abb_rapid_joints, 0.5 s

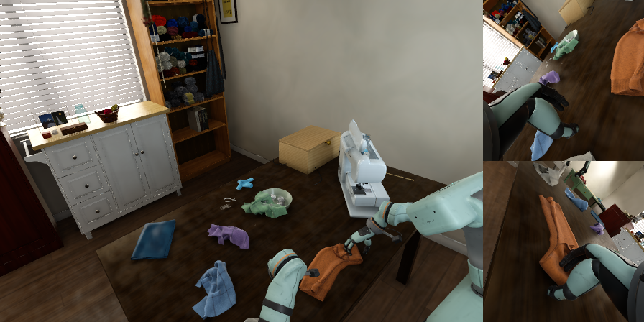R joints 64 65 -40 126 90 -76 36, 504 -118 18, 0 1 -100, 57 82 0, 40, tips 12 13 105, 18 66 105, 3 65 105. L joints 50 68 0 130 104 -115 75, 520 261 122, 0 -1 -100, -97 26 0, 35, tips 13 -16 104, 18 -63 106, 3 -63 105. Torso joints 77. Base. Camera 84 600 845, 77 -44 -47, -54 -84 -8
T_ROB_R: MoveAbsJ [64.3,64.6,-40.3,125.7,89.5,-75.7,35.7], vmax, fine, tool0;
T_ROB_R: g_MoveTo 40.0;
T_ROB_R: Set_thumb [12.4,12.7,104.6];
T_ROB_R: Set_index [17.8,65.5,104.8];
T_ROB_R: Set_middle [3.1,65.1,105.0];
T_ROB_L: MoveAbsJ [49.8,67.5,-0.3,129.5,104.3,-115.4,74.7], vmax, fine, tool0;
T_ROB_L: g_MoveTo 35.1;
T_ROB_L: Set_thumb [12.7,-15.6,104.3];
T_ROB_L: Set_index [17.8,-63.2,105.7];
T_ROB_L: Set_middle [3.3,-63.3,105.2];
Set_torso [77.5];
Set_base [0.0,0.0,0.0];

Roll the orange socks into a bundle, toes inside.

T_ROB_R: MoveAbsJ [64.7,63.9,-40.8,125.0,89.3,-76.1,35.9], vmax, fine, tool0;
T_ROB_R: g_MoveTo 27.1;
T_ROB_R: Set_thumb [12.5,20.2,104.7];
T_ROB_R: Set_index [17.8,58.6,105.4];
T_ROB_R: Set_middle [3.1,58.1,105.4];
T_ROB_L: MoveAbsJ [49.9,67.5,-0.4,129.5,104.3,-115.5,74.7], vmax, fine, tool0;
T_ROB_L: Set_thumb [12.6,-15.7,104.3];
T_ROB_L: Set_index [17.9,-63.8,105.1];
T_ROB_L: Set_middle [3.3,-63.8,105.1];
Set_base [0.2,0.0,0.0];
